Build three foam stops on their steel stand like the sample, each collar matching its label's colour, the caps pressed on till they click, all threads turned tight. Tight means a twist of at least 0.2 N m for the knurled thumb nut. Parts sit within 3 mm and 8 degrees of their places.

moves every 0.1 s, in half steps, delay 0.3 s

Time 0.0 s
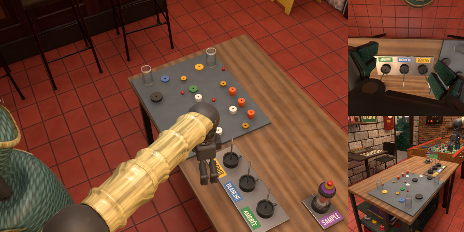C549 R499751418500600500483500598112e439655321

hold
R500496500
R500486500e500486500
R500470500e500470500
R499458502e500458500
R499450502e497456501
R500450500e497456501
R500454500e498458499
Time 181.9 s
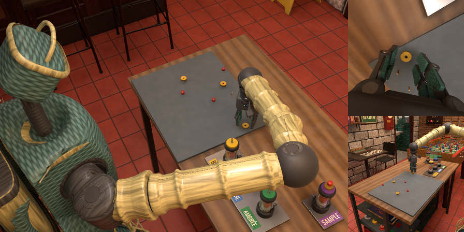C549 R545800502501600500406501534044e555707388

R499520502
R497514501
R498508499
hold
hold
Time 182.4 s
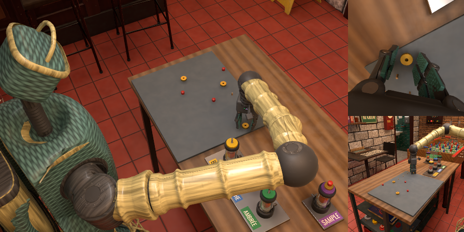C549 R545806503501600500406501534044e555709390

R497500501501500503472
hold
R500500500500500500500
hold
hold
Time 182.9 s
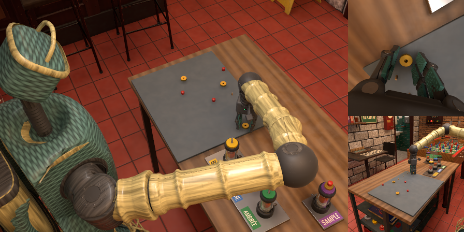C549 R545806503500600500406500534025e556710390

hold
R500480496500496500500e500498489
R500460485500492500500e499488476
R502442460500486500500e498478449
R504436434500482500500e496474422
R504436419500480500500e494478408
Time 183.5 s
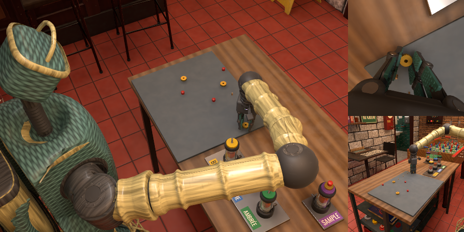C549 R545801500500600500404500530024e556708387

R505438413498480499500e491482405
R506440411497478501500e487486403
R506438411497478501500e483488402
R505438408497480501500e479490402
R505438408498480499500e476496403
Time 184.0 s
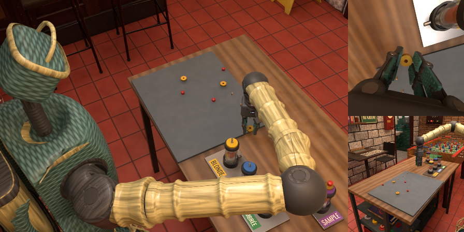C549 R546786480500600501401500513024e553703362

R505438408498478499500e473502406
R506440411497478501500e470506407
R506444409497478501500e468512408
R506448405497478501500
R507464398497478501500
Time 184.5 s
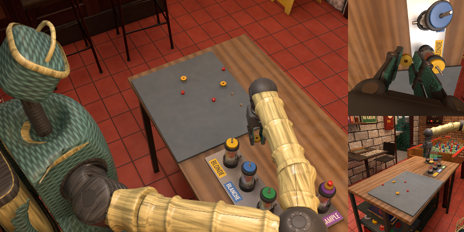C549 R548768453500600501400500491024e546703335

R506482394497478501500
R506494394498480499500
R506500396498480499500
R505504407497480501500
R504508424497480501500
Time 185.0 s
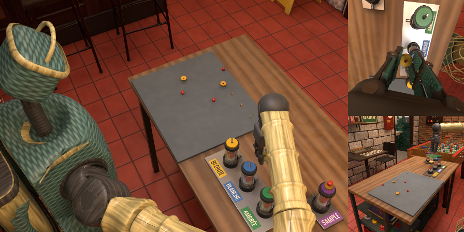C549 R549761425500600501404501471024e534712308

R502516449498486499500
R501520472498492499500
R501518487
R500512496
hold
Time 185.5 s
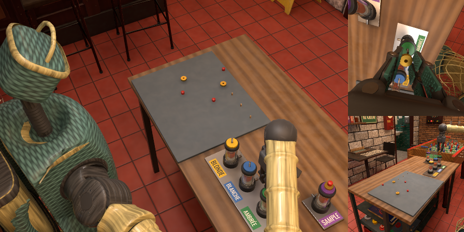C549 R550765410500600500409500459024e525723294

R498500499
hold
hold
hold
hold
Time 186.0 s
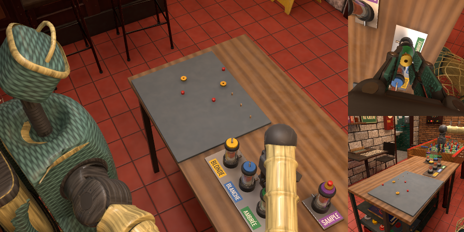C549 R550766409500600500409500459024e524724293

hold
R497500503
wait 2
R500498500
hold
R499502502
R499510502
R499520502
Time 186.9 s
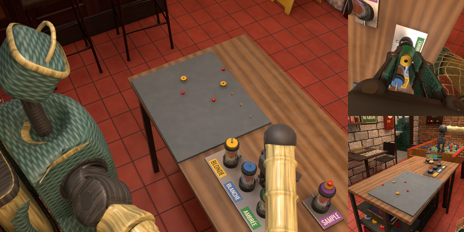C549 R550766409500600500409500459024e524723293

R499530502
R499532502
R497524501
R497514501
hold
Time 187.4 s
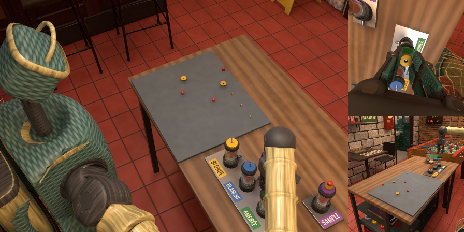C549 R550772409500600500409500459024e524724293

hold
R497504501502542501500
R497504501502586501500
R497504501500604500500
R497504501500604500500
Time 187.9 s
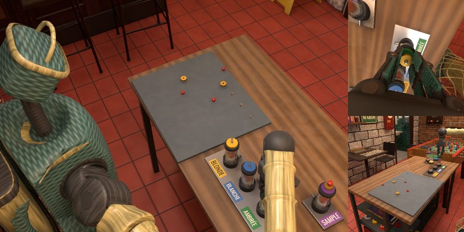C549 R550774409500600500407500462024e524725292

R497502503502602501500
R497502501502604501500
R497502501500604500500
R497502503499606502500
R497502503501604503500e502506501
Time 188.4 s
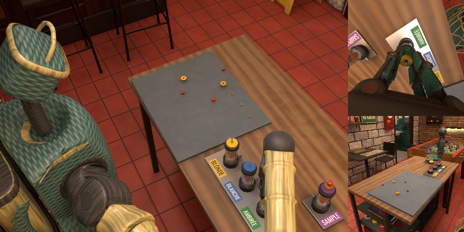C549 R550774409500600500416500554024e524725292

R497500503502604501500
R497500501502602501500
R497500501502604501500
R497500503502606501500
R497498503502604501500
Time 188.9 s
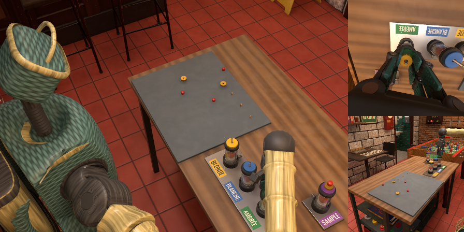C549 R550774409500600500507500600024e524725293

R497498503502602501500
R497498503502604501500
R497498503502604501500
R497498503500598500500
R497498503500560500500
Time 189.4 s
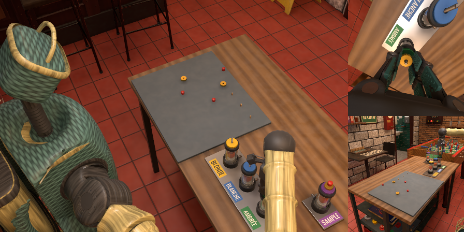C549 R550774409500600500581500558024e524725293

hold
hold
hold
R497498503502492501511
R497498503502480501500
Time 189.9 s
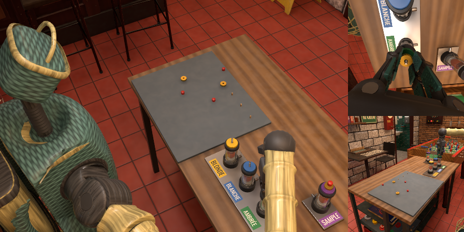C549 R550774409500600499600500505024e524724293

R499498502500448500500
R500498500500418500500
R500498500500404500500
R497498501501402498500
R497500501501400498500
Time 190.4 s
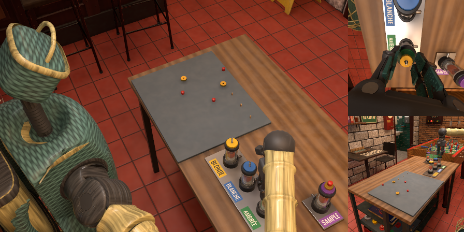C549 R550774409500600500594500533035e524724293

R499500502498400499500e504504502
R500500500498400499500
R500500500500400500500
R499498502500402500500
R497498501500402500500
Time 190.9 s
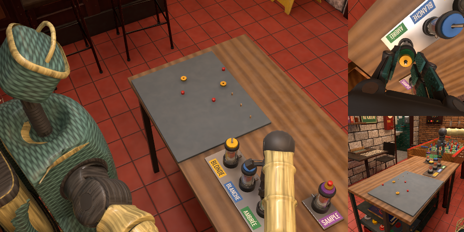C549 R550774409500600500520500598035e524725293

R499500502500400500500
R500500500500400500500
R500498500498402499500
R497498501499402497500
R497498501501402498500
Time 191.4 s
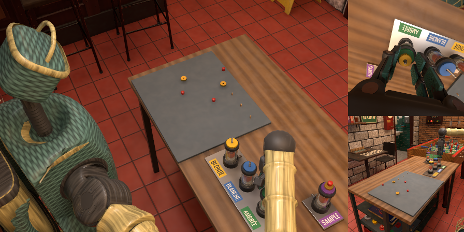C549 R550774409499600500440499580035e524725292

R499498502500402500500
R499500502500402500500
R499500502500400500500
R498500499500400500500
R498498499498402499500
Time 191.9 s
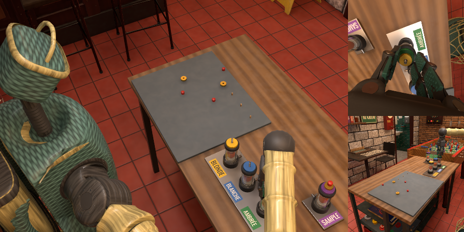C549 R550773409500600500400500499035e524724292

R499498502498402499500e504504502
R499500502500400500500
R500502500500402500500
R500498500501402498500
R497498501500402500500
